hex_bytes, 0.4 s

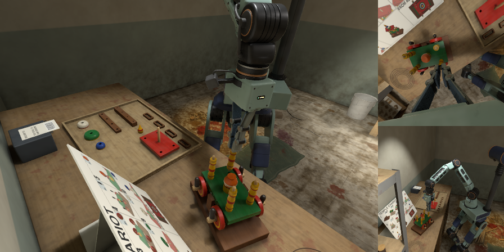R 135 337 423, -1 100 -1, -34 1 94, 7. Base. Camera 535, 3 56 83, 100 -4 0

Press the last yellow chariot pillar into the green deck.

7FE7F0862800800800FFF800800800
